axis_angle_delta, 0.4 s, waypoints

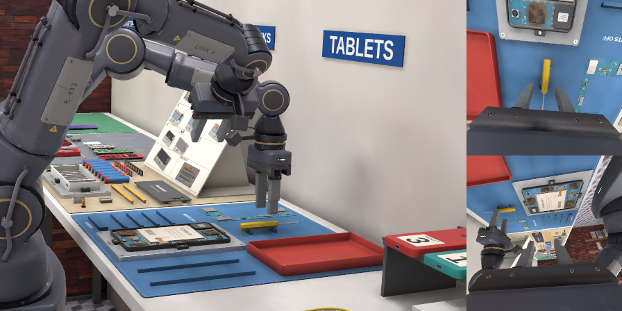R 444 -50 1079, 1 70 -72, -100 3 2, 40. L 620 48 910, 0 0 -100, -1 100 0, 45. Base. Camera -86 -1355 1301, 40 90 -18, 92 -40 4

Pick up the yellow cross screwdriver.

right position: 0.1 0.9 0.0; rotation: 0.44 -0.40 0.80 2.5
left position: 0.0 0.0 0.0
base: 0.0 0.0 0.0
